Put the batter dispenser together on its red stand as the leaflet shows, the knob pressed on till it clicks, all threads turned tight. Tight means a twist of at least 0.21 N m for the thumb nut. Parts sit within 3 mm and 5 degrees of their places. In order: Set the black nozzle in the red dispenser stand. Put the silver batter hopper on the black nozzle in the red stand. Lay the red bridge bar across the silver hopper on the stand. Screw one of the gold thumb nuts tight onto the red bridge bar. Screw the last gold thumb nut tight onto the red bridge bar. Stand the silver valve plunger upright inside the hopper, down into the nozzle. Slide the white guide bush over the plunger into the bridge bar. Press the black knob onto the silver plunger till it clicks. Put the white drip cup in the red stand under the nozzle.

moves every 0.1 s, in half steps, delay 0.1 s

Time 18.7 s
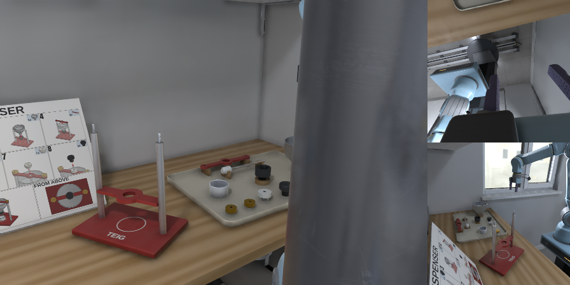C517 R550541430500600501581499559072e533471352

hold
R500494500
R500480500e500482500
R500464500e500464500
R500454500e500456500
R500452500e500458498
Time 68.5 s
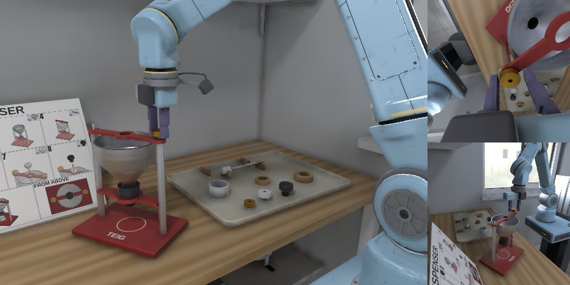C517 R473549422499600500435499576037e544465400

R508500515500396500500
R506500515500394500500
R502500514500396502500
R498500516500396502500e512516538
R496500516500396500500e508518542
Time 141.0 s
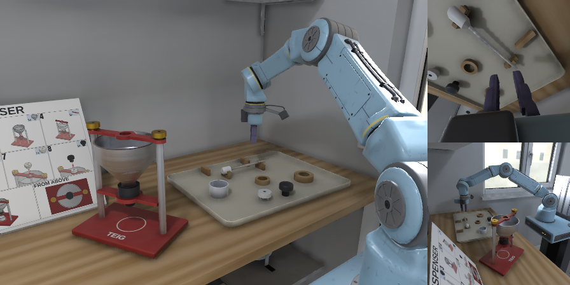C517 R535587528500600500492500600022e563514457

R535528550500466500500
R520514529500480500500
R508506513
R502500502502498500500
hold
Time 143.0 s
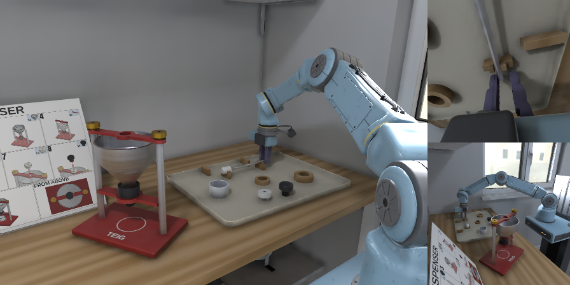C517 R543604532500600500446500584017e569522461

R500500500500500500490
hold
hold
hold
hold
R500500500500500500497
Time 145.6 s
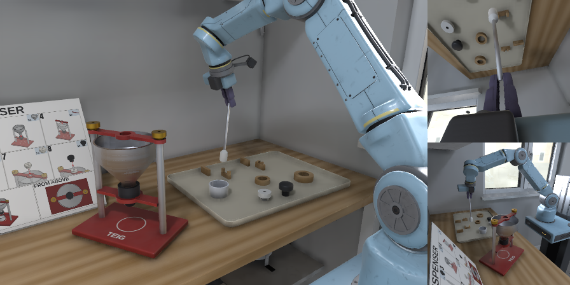C517 R511548502529593522440499580007e545483430

R485412411503484496500
R485410411503484496500
R485412413503484496500
R482412410503484496500
R478414410503484496500
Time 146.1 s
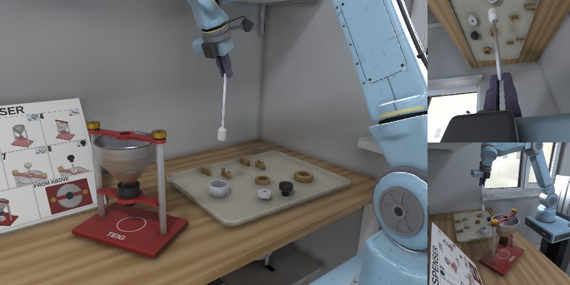C517 R507524478528591530429499570007e550467408

R469418410503482496500
R451428411503482496500
R432440417505482497500
R412458426505482495500
R399476434505482495500e450516506
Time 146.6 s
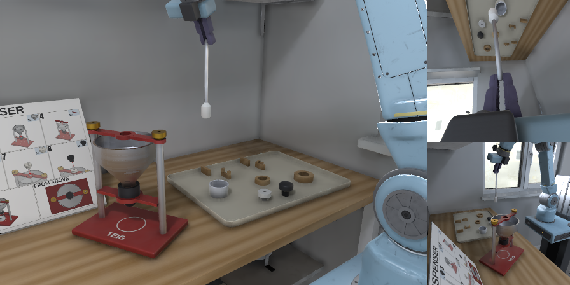C517 R491503452526588539417500556007e548461392

R386492442505482497500
R384502450504482499500
R389506457504484499500
R401508462502488498500
R425508472502490498500
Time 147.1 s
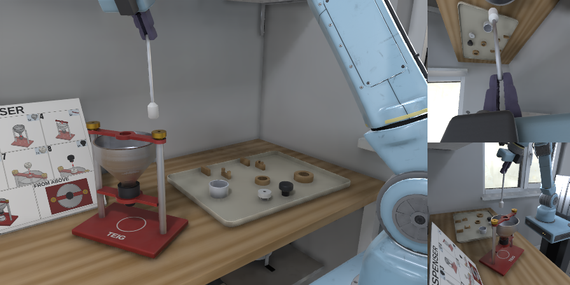C517 R461503439522586546410500543007e528470394

R450504480502492498500
R479500491
R492500499
hold
hold
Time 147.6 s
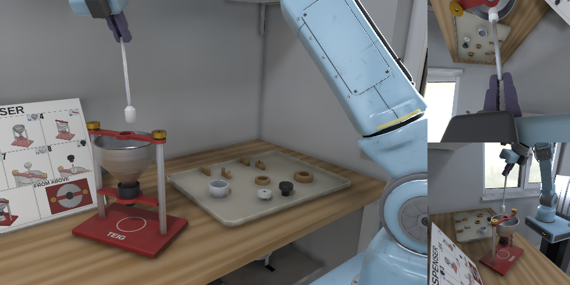C517 R454504437521586547408500540007e521473394

R497512493493500503500
R494524489487500506500
R495526493491500505500
R500522498495500503500
R500520498
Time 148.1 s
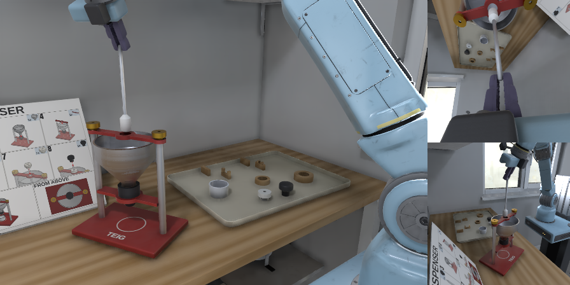C517 R453508436518589542408500540007e522473395

R500522500
R500536500
R500548498
R500556498e503504517
R500564500
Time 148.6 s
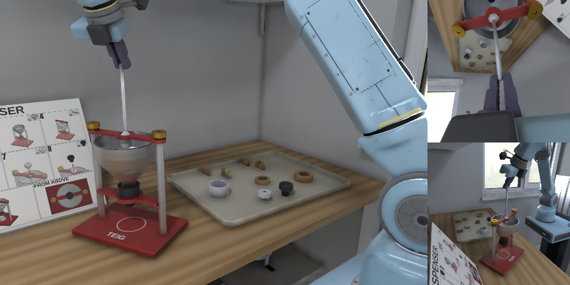C517 R453520435517589541408499540007e524473398

R500570502
R500566500
R500552498
R500534500
R500526500
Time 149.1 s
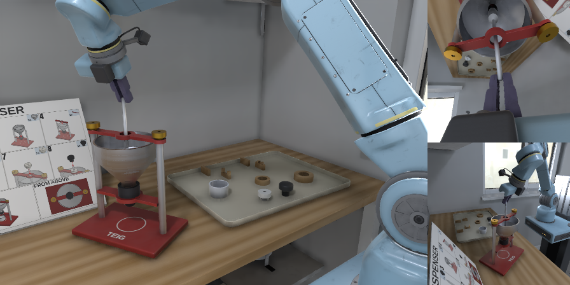C517 R453535435517589541408499540007e523475401

R500522500
R500522498
R500522498
R500522500
R500520500
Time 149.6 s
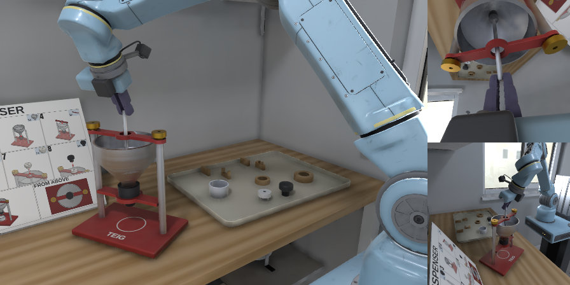C517 R453542435517589541408499540007e522477403

R500510500
R500502500
hold
hold
R500500500500500500511
hold
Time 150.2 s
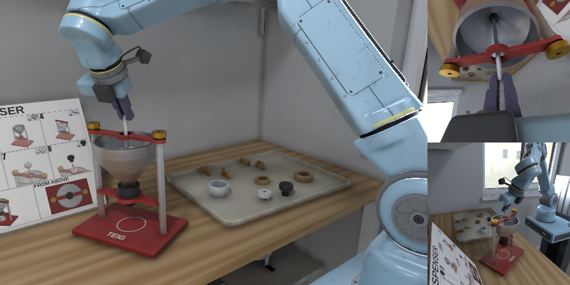C517 R453543435517589541408499540007e522477403

hold
hold
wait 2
R502482498
R510464500500502500530
R537456512498510502500
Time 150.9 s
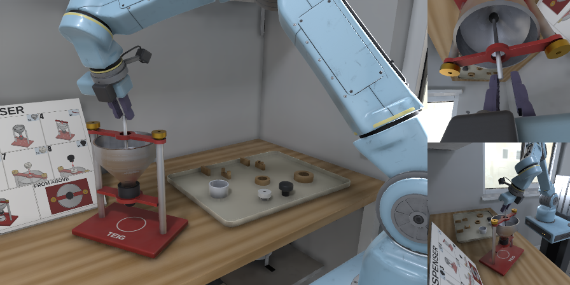C517 R453540435517589541408499540018e524475402

R567460527491518503500
R595484537489528506500e573468511
R607516541489534508500
R605550543488536510500
R597572537490536513500
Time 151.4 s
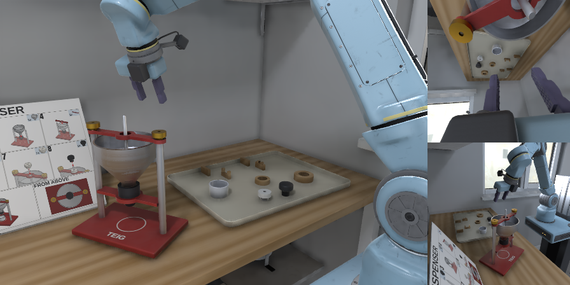C517 R473536442520593531418499557048e538469403

R594584535492534513500
R592586536492534513500
R592586536490534515500
R590584536492534515500
R592584536492534513500
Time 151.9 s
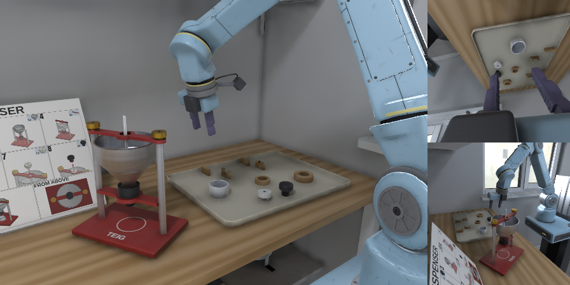C517 R499558452516597517441496581048e551467408

R590586536492534513500
R588584536492534513500
R588582534492534513500
R584578533492532513500e549532560
R578572532492528513500e550534558
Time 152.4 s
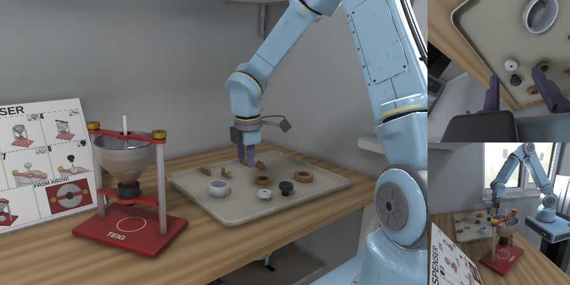C517 R526584462506600504474498597048e564474424

R557554523495520509500e536528542
R538536516497514506500
R519518507500508502500
hold
hold
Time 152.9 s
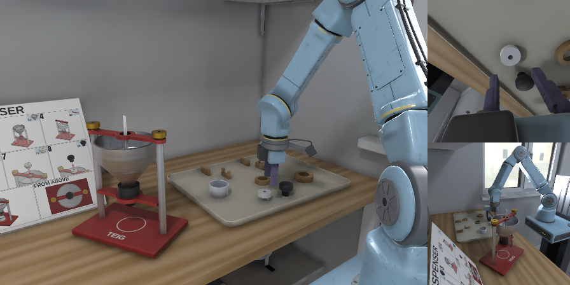C517 R538595467500600500489500599048e570478431

hold
R496508501
R490518500
R482528501
R480534501
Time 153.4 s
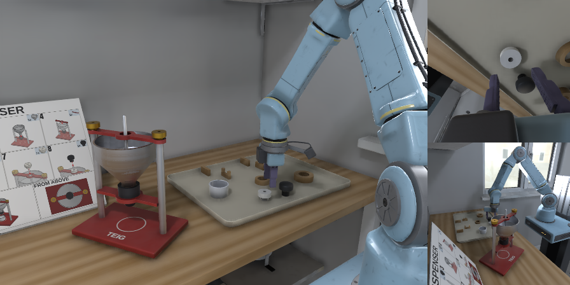C517 R536598467500600500489500599048e568481433

R488534502
R495528503500500500495
R499518504
R499510506
hold
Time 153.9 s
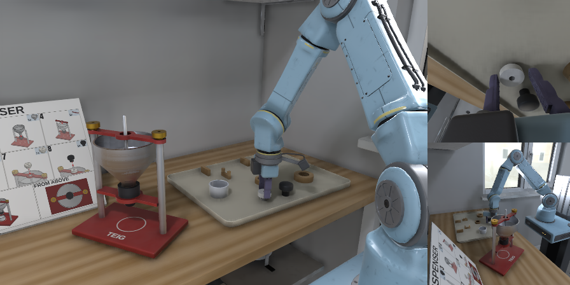C517 R534605468500600500489500599043e565485437

hold
R500500500500500500460
R500500500500500500460
R500500500500500500463
hold
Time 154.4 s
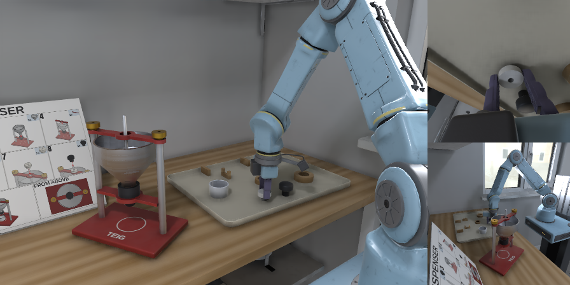C517 R534605468500600500489500599035e565485437

hold
hold
R500482500
R496462497
R478442486500502500500
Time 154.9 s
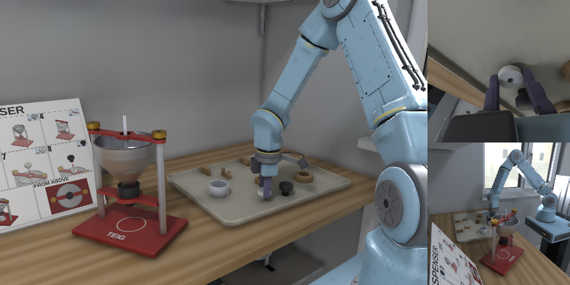C517 R534601468500600500489500599035e566483435

R453432477500504500500
R432422469500504500500
R425418464500504500500
R423418462500506500500
R421418461498506500500
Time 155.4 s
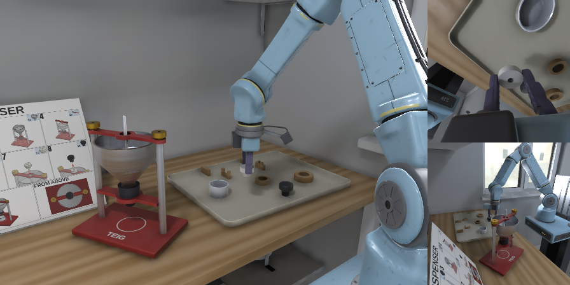C517 R516580460500600501493499600035e560472421

R421416463498506500500
R423418464500506500500
R421416461500506500500
R423418462500506500500
R421418463500506500500
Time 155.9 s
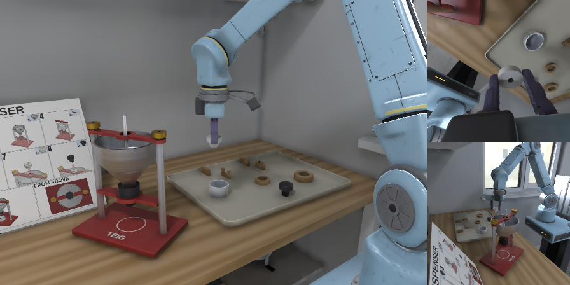C517 R494557450500600500499500600035e554467409

R421418461500506500500
R421420463500506500500
R419420461498506500500
R413432458498506500500
R407450457500506500500
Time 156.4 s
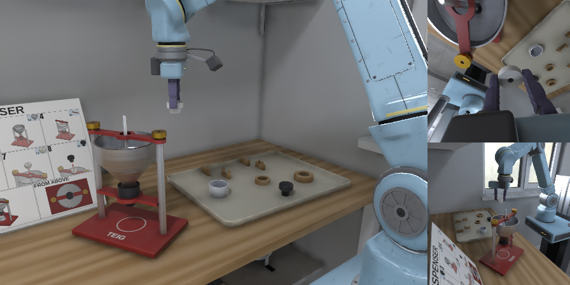C517 R472535439500600500505500600035e544467405

R405472457500506500500e438530509
R411490458500506500500
R434504470
R457506479500502500500
R479504491
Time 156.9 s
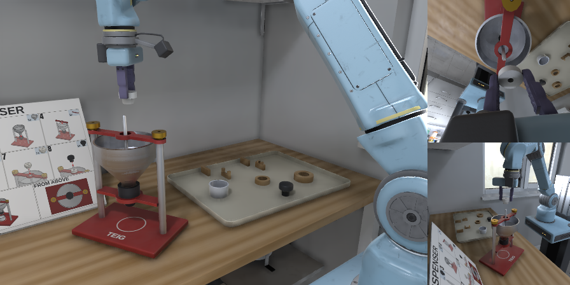C517 R452531430500600500509500600035e530473406

hold
hold
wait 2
R500504500
R500510500
R500512500
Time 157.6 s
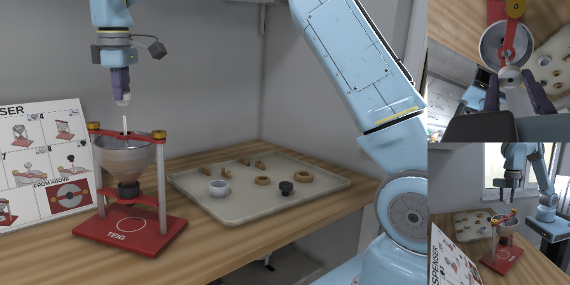C517 R450532429500600500510500600035e528475406

R502510500
R502510500
R500510500
R500510500502500500500
R500512500
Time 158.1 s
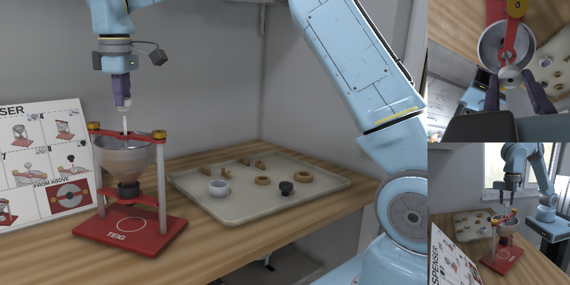C517 R451535429500600500510500600035e528475406

R500510498
R500510500
R500510500
R500512500
R500512500
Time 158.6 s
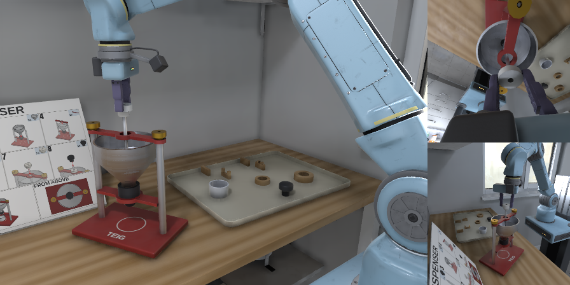C517 R451538429500600501509499600035e528475407

R502512500
R502510500
R500510500
R500510500
R500512502
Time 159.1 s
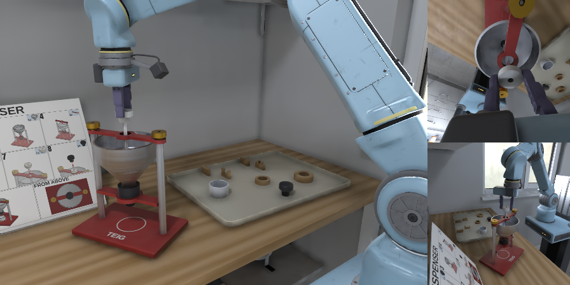C517 R451542429500600501509499600035e528476407

R500512502
R500510500
R500510500
R500510500
R500512500
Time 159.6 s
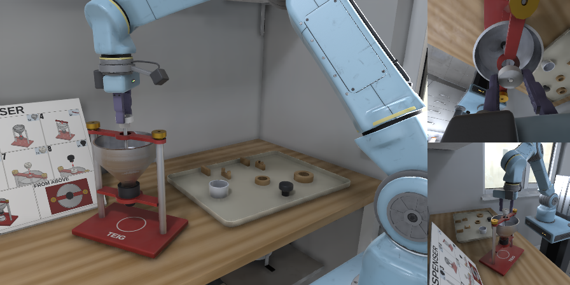C517 R451544429500600501510499600035e528476408

R500510500
R500510500
R500510500
R500510500
R500510500
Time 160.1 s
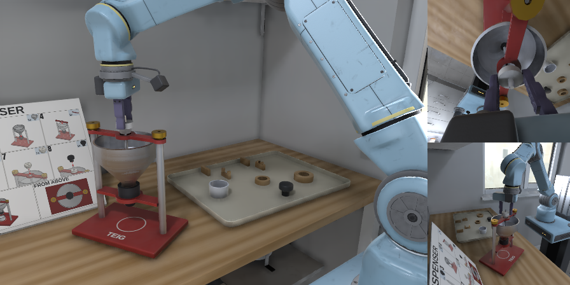C517 R451547429500600501509499600035e527477408

R500512500
R500512500
R500510500
R500508500
R500506500
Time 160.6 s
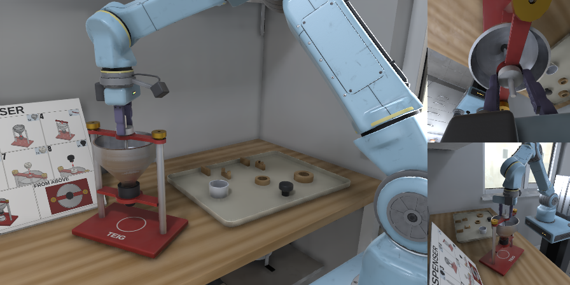C517 R451550429500600501509499600035e527477409

hold
hold
R500500500
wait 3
R500500500500500500510
hold
hold
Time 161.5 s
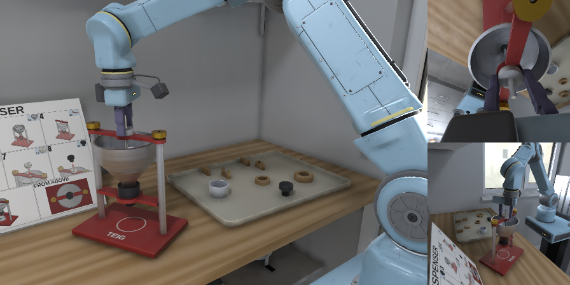C517 R451550429500600501509499600039e527477409

hold
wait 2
R499486496
R501466494
R505438497
R514420504500502500507
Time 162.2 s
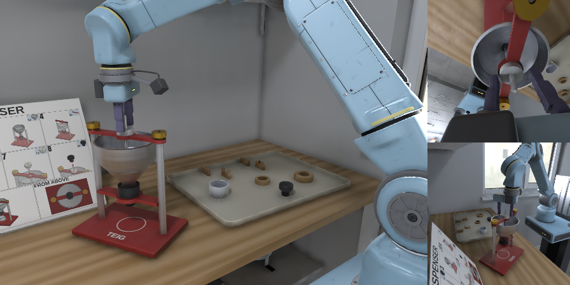C517 R451547429500600501510499600045e527476408

R551434522
R591466542498504500500
R609496551498506502500
R608520549498506500500
R602544546500506498500
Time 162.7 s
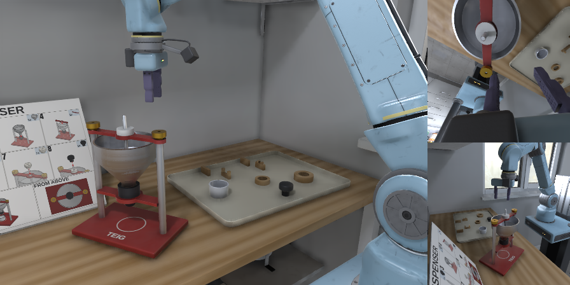C517 R468534436499600500513500599052e542468404

R598560546500506500500
R596570545500506500500
R595570543500506500500
R593570543500506500500
R595570543500506500500
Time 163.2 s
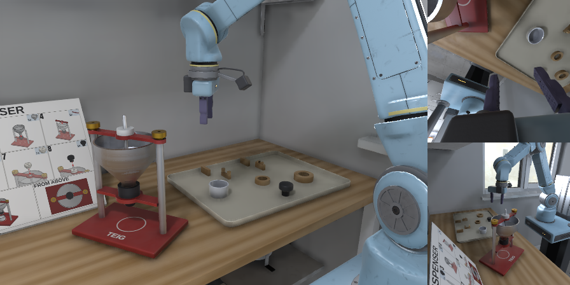C517 R498552449500600500519500598052e556464405

R595570543500506500500e534508532
R595570543500506498500
R597570543502506498500
R595570543502506500500
R595570543500506500500
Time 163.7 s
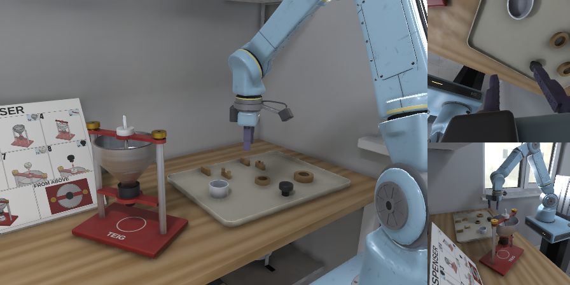C517 R524572460500600500524500597052e564468415

R595570543500506500500
R587566542500506500500
R579558537500506500500
R559544527
R540530516
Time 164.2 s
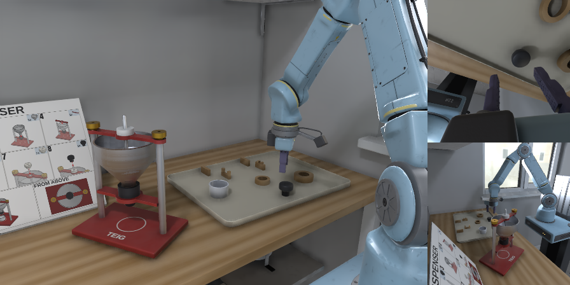C517 R548589471500600499530501596052e573476427

R519514509
hold
hold
R498498500500502500500
hold
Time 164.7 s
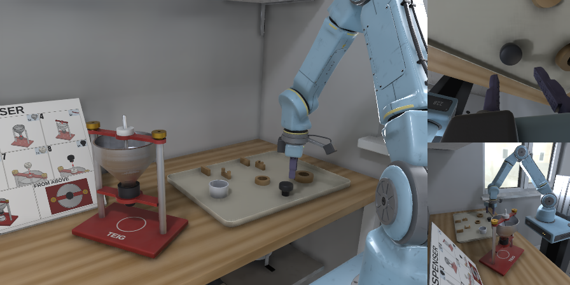C517 R551592473500600500530500596052e574477428

R500502500
R496508501
R489516504
R485524506
R483532507
